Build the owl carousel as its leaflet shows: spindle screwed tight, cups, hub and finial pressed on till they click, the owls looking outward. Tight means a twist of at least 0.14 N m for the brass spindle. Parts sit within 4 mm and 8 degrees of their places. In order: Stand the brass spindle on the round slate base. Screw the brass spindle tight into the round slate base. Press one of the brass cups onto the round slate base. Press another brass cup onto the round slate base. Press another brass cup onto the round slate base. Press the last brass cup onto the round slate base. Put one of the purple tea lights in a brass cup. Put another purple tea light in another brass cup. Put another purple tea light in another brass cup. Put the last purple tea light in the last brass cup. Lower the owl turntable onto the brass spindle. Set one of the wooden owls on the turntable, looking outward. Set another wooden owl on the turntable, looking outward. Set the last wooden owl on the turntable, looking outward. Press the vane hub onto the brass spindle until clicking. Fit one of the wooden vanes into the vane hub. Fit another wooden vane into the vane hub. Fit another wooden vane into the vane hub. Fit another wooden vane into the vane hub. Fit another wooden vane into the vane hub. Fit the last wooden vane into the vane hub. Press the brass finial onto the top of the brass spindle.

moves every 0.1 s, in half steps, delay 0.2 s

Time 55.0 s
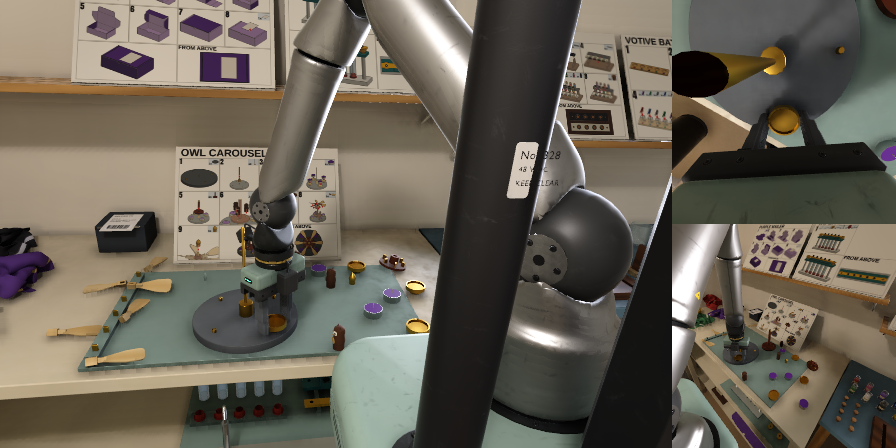C520 R478612417500600500564500577043e512471399

R501496502
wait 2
R501496502500500500514
R501496502500500500511
R500498500
hold
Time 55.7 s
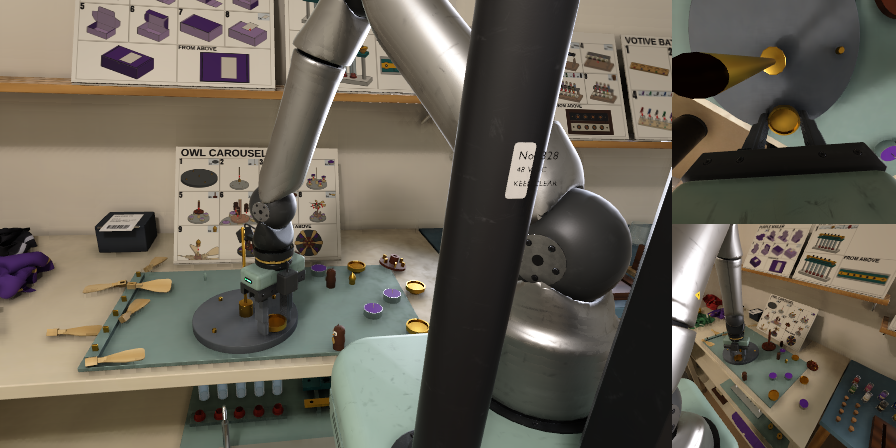C520 R478612418500600500564500577051e512471400

hold
hold
R501480502
R506460508500502500500
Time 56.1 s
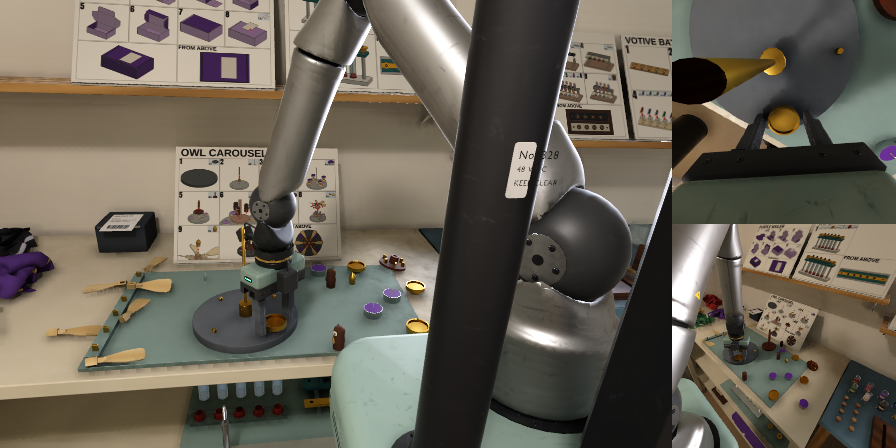C520 R478612418500600500564500577054e512471399

R521458534500508500500
R537468562500512500510
R547478580500516500500
R552488582500518500500
